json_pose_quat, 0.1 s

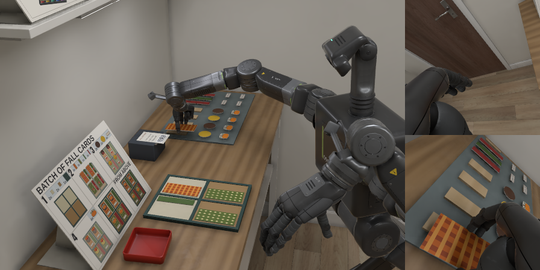R 447 -688 858, 0 -1 -100, -43 -90 1, 54, tips 15 12 124, 24 80 126, 6 81 125, -10 42 57, -22 41 51. L 360 421 1168, 0 0 -100, -100 0 0, 96, tips 15 12 123, 21 -106 124, 4 -106 125, -13 -107 122, -28 -104 102. Base. Camera 623 1034 1725, -13 -87 -47, -99 17 -3
{"right": {"position": [0.447, -0.688, 0.858], "rotation": [0.004, 0.976, -0.218, 0.000], "gripper": 0.054, "thumb": [0.015, 0.012, 0.124], "index": [0.024, 0.080, 0.126], "middle": [0.006, 0.081, 0.125], "ring": [-0.010, 0.042, 0.057], "little": [-0.022, 0.041, 0.051]}, "left": {"position": [0.360, 0.421, 1.168], "rotation": [0.000, 0.707, -0.707, 0.000], "gripper": 0.096, "thumb": [0.015, 0.012, 0.123], "index": [0.021, -0.106, 0.124], "middle": [0.004, -0.106, 0.125], "ring": [-0.013, -0.107, 0.122], "little": [-0.028, -0.104, 0.102]}, "base": [0.000, 0.000, 0.000]}

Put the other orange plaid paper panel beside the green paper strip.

{"right": {"position": [0.431, -0.650, 0.864], "rotation": [0.003, 0.976, -0.218, -0.001], "gripper": 0.039, "thumb": [0.016, 0.023, 0.123], "index": [0.023, 0.073, 0.124], "middle": [0.006, 0.077, 0.124], "ring": [-0.010, 0.042, 0.056], "little": [-0.021, 0.041, 0.052]}, "left": {"rotation": [0.001, 0.707, -0.707, 0.000]}}
